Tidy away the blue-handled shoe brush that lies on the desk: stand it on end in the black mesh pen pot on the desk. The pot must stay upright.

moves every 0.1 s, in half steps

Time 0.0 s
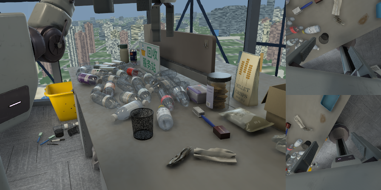C520 R494503334500600500458500409104e430445326 L514524424500600500458500409104e462451458

R496500500 L497498498
L504500505500502500500
L517502518502506501500e501492482
L533510534502512501500e511490474
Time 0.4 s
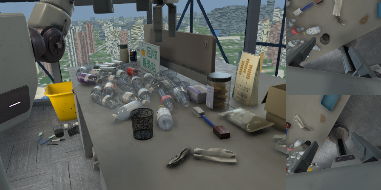C520 R493504335500600500458500409104e430445326 L516524426499600500456500410104e462450457

R497498498 L551516547502518504500
L563524559502524504500
R498500499 L572534567504530505500
L574544570506534506500
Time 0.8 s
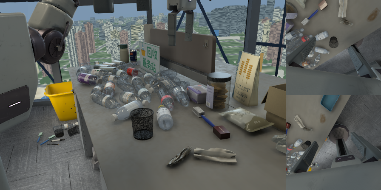C520 R494503334500600500458500409104e430445326 L528530438496600502442499419104e470451451

L573548569507536504490
L572554567508536502500
L569560565508536502478e577556476
L564570560507538504500e576566483
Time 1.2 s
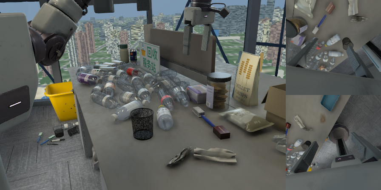C520 R494503334500600500458500409104e430445326 L545543454493599509421500439085e484459444

L561578558507538504481e573574488
L556584555508536502500
L550588549509536501485
L543594545507534500500
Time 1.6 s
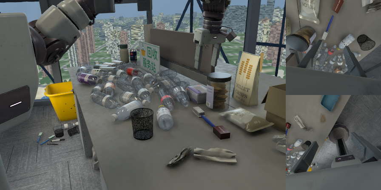C520 R494503335500600500458500409104e429445326 L557561465493599516407500462062e497473442

L536600538507532500495
L525598529504526500500
L516592519504520500500
L507572511503512499500
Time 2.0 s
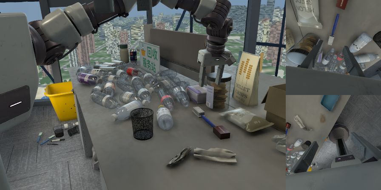C520 R494503335500600500458500409104e429445326 L562578471495598520403499477060e505486443

L501552505
L497528501499500497500
hold
hold
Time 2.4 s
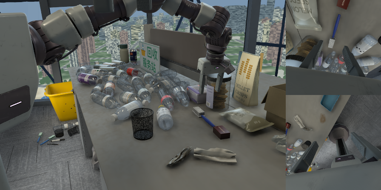C520 R494503334500600500458500409104e429445326 L563586472496598520402500479060e506491445

L497498498
hold
R496506500 L496504500
R496518500e505520503 L496514500e505524496
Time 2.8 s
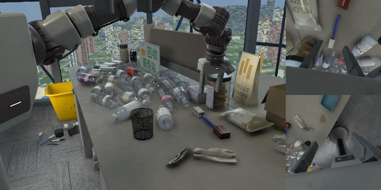C520 R494504335500600500458500409104e430445326 L563587472496598520402500479060e506491445

R497532498e506538506 L496530500e505542496
R497546498e507548500 L498544499e505554496
R496550500e510546492 L498548499e507554497
R496550500e509546493 L497546498e505552496
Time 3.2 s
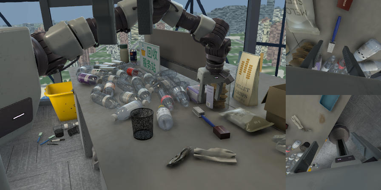C520 R494514335500600500458500409104e430453324 L563597472496598520402500479060e506499445

R495542497e505546503 L496538500e503548495
R494540499e506546506 L496538500e503548495
R496538500e505544508 L496536500e505548496
R496540500e505544508 L497536498e505548496
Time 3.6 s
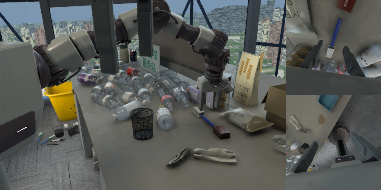C520 R494522334500600500458500409104e430462324 L563605472496598520402500479060e506508445

R497532498e501544517 L498530499e503544495
R496518500e501534522 L498516499e501532494
R496504500e501518517
hold
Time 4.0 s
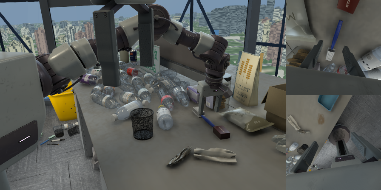C520 R494526335500600500458500409104e429468326 L563609472496598520402500479060e506513445

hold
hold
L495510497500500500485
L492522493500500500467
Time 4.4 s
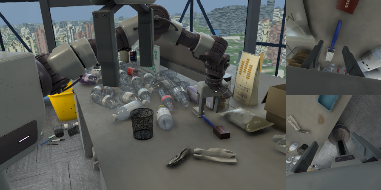C520 R494526334500600500458500409104e429468326 L563610471496598520402500479054e506514445

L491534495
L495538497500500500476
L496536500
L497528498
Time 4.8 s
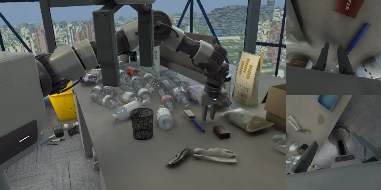C520 R494526334500600500458500409104e429468326 L562618471495598520402500479026e507518446

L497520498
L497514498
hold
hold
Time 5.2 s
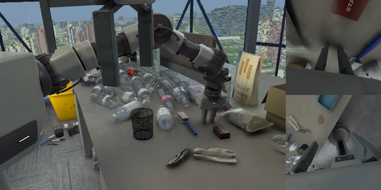C520 R494526334500600500458500409104e429468326 L562621471495598520402500479026e508520446

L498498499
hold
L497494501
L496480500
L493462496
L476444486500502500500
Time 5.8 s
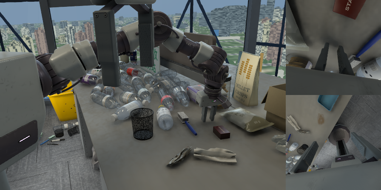C520 R494526334500600500458500409104e429468326 L562619471496598520402500479026e507518446

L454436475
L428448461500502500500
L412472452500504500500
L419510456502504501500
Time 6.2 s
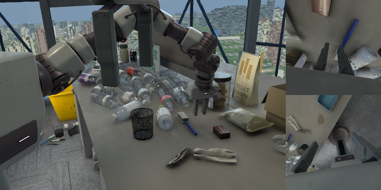C520 R493526334500600500458500409104e429468326 L549608463497598520402501481026e498504453

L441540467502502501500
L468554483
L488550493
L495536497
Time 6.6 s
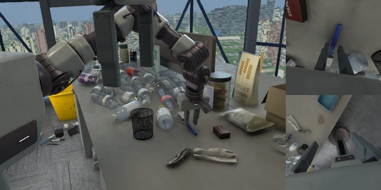C520 R494526334500600500458500409104e430468326 L542617459496598521402500482026e498506455

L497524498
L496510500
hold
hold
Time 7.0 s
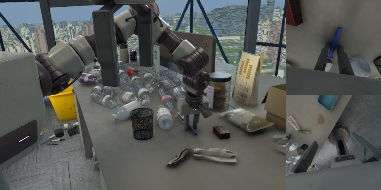C520 R494526334500600500458500409104e429468326 L541621459496598521402500482026e499509456

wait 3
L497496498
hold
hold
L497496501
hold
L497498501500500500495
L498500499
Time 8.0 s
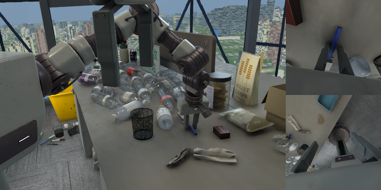C520 R494526334500600500458500409104e429468326 L541621459496598521402500482024e498508456

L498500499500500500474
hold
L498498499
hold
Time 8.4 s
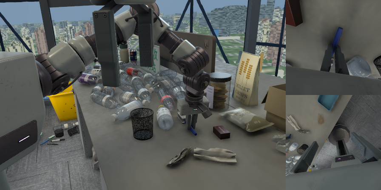C520 R494526334500600500458500409104e429468326 L541621459496598521402500482011e499509456

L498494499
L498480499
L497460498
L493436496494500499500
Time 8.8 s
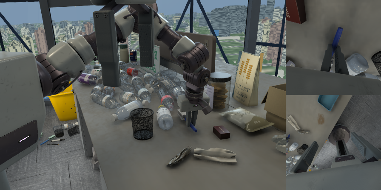C520 R494526334500600500458500409104e429468326 L541616458496598520402500482011e497506456

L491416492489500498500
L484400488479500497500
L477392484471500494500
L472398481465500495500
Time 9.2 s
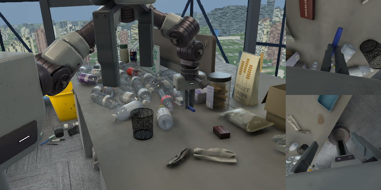C520 R494526334500600500458500409104e429468326 L539598456500600506402501482011e485497465

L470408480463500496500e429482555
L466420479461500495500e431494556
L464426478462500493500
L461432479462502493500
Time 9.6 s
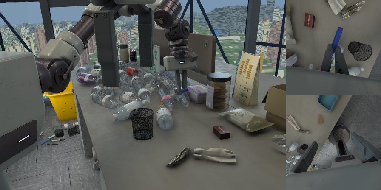C520 R494526334500600500458500409104e430468326 L533580452505598479402501482011e468495478

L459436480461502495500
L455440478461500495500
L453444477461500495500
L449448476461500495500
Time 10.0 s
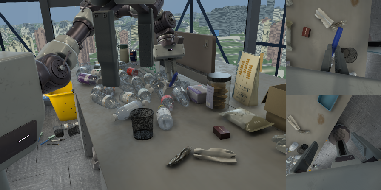C520 R493526334500600500458500409104e430468326 L523567447510586450402501482011e454503489

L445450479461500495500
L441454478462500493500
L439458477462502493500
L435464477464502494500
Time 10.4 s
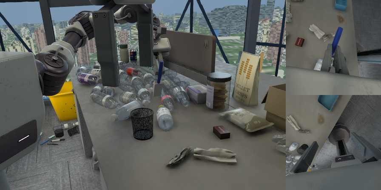C520 R493526335500600500458500409104e430468326 L511558442513568428402501482011e439516499

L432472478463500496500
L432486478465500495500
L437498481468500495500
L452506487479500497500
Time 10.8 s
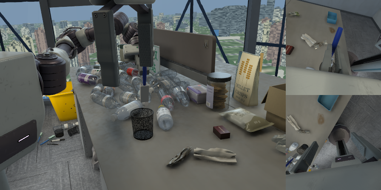C520 R493526335500600500458500409104e430468326 L498556438516549414402500482011e422532503

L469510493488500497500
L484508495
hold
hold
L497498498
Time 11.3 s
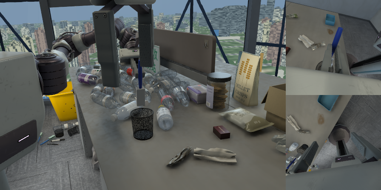C520 R494526334500600500458500409104e430468326 L496557437516546413402501482011e417536503

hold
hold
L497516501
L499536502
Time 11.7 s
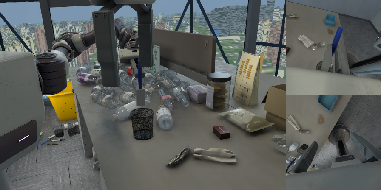C520 R493526334500600500458500409104e430468326 L496558437516546413402501482011e417537503

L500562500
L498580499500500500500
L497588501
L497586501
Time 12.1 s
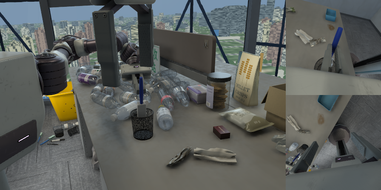C520 R493526334500600500458500409104e430468326 L496572437516545412402500482011e417539503

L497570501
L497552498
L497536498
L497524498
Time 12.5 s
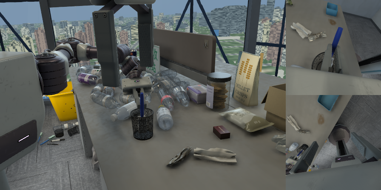C520 R494526334500600500458500409104e430468326 L496587437516545412402500482011e418541503

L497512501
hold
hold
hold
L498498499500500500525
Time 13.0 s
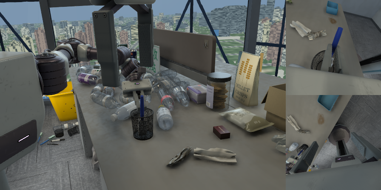C520 R493526334500600500458500409104e430468326 L496588437516546413402500482011e418541503

hold
hold
hold
hold
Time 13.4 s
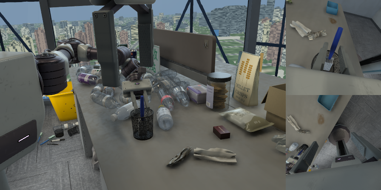C520 R493526334500600500458500409104e430468326 L496589437516546412402500482035e418541503

hold
L497492505500500500509
L494484517
L491472534500500500540
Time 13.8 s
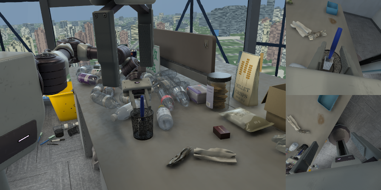C520 R494526334500600500458500409104e430468326 L495587439516546412402500482044e418540503

L490454548500500500539
L489436554500500500540
L489420554500502500540
L488416547500502500537
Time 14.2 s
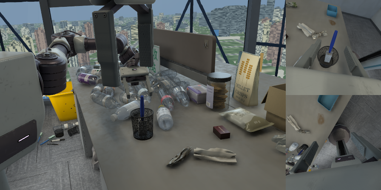C520 R493526335500600500458500409104e430468326 L493575450516546413402500482076e415532502

L491420539
L492434528
L496452519
L497470510
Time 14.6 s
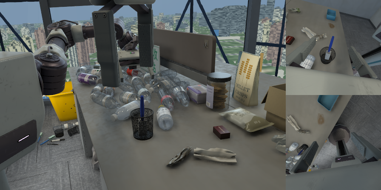C520 R493526334500600500458500409104e430468326 L492561457516546413402500483104e414522500

L498486503
hold
L497498498
hold
hold
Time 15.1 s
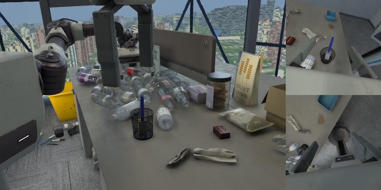C520 R494526334500600500458500409104e430468326 L492560457515546412402500483104e414521500

hold
hold
L497500498
hold
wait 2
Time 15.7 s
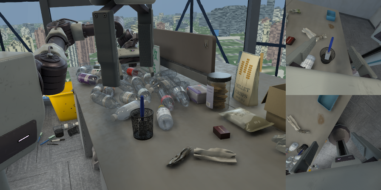C520 R493526334500600500458500409104e430468326 L492560457515546412402500483104e414522500

hold
hold
hold
hold
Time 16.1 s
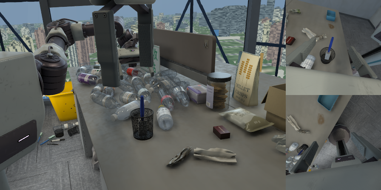C520 R493526334500600500458500409104e430468326 L492560457515546412402500483104e414522500

hold
hold
hold
hold
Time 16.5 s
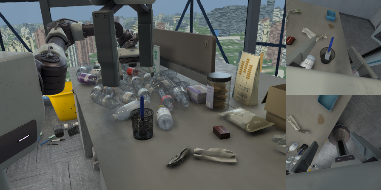C520 R493526334500600500458500409104e430468326 L492560457515546412402500483104e414522500

done
